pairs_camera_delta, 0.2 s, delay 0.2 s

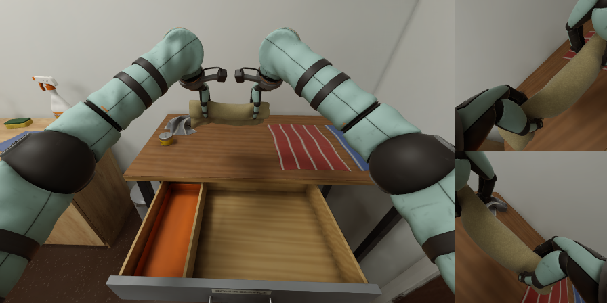R 81 -116 537, -7 81 59, 1 -59 81, 14, tips 13 26 105, 18 52 105, 3 53 106. L -65 -117 537, 7 81 58, -1 59 -81, 10, tips 13 -30 105, 18 -52 105, 4 -53 105. Base. Head 0 21. Camera 552, 0 -81 -58

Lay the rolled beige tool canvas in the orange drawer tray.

R: position x=+0 y=-1 z=-1 rotation rx=+0.1 ry=+0.1 rz=+0.1 grip=-4 thumb thumb_x=+1 thumb_y=+2 thumb_z=+0 index index_x=+0 index_y=-2 index_z=+0 middle middle_x=+0 middle_y=-2 middle_z=-1 | L: position x=+0 y=-1 z=-1 rotation rx=+0.1 ry=+0.0 rz=+0.0 grip=-2 thumb thumb_x=+1 thumb_y=-2 thumb_z=-1 index index_x=+0 index_y=+1 index_z=+0 middle middle_x=+0 middle_y=+1 middle_z=-1 | base forward=-3 left=-13 turn_left=+2.8
